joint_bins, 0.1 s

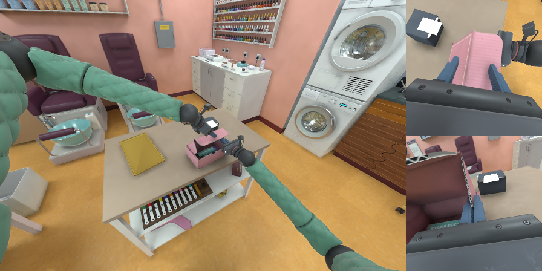R joints 13 33 -27 116 -160 24 17, 790 -140 105, 86 51 -7, 51 -86 -1, 2. L joints 112 29 -123 118 -122 32 47, 731 -64 211, 42 -51 -75, -86 -50 -14, 63. Torso joints 687. Base. Head -2 39. Camera 148 -5 657, 78 -3 -63, -3 -100 0

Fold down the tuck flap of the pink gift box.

128 128 128 128 128 128 128 10 125 128 129 128 122 131 130 147 128 128 128 128 128 128
